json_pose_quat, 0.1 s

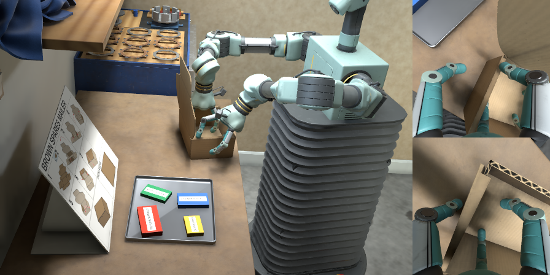R 507 -50 869, -1 -6 -100, 10 99 -6, 77, tips 0 -47 147, 41 23 147, -39 23 146. L 524 154 920, 57 -2 -82, 72 -47 51, 70, tips 0 45 146, 34 -20 146, -42 -15 147. Base. Camera 922 1489 1787, -24 -82 -52, -97 23 8
{"right": {"position": [0.507, -0.050, 0.869], "rotation": [0.003, -0.051, -0.998, 0.029], "gripper": 0.077, "thumb": [0.000, -0.047, 0.147], "index": [0.041, 0.023, 0.147], "middle": [-0.039, 0.023, 0.146]}, "left": {"position": [0.524, 0.154, 0.920], "rotation": [0.161, 0.819, 0.489, 0.254], "gripper": 0.070, "thumb": [0.000, 0.045, 0.146], "index": [0.034, -0.020, 0.146], "middle": [-0.042, -0.015, 0.147]}, "base": [0.000, 0.000, 0.000]}

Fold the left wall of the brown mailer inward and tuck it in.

{"right": {"position": [0.506, -0.051, 0.858], "rotation": [0.001, -0.049, -0.998, 0.042], "gripper": 0.083, "index": [0.047, 0.027, 0.149], "middle": [-0.042, 0.024, 0.148]}, "left": {"position": [0.524, 0.156, 0.916], "rotation": [0.153, 0.825, 0.483, 0.250], "gripper": 0.067, "thumb": [0.000, 0.045, 0.147], "middle": [-0.034, -0.020, 0.146]}}
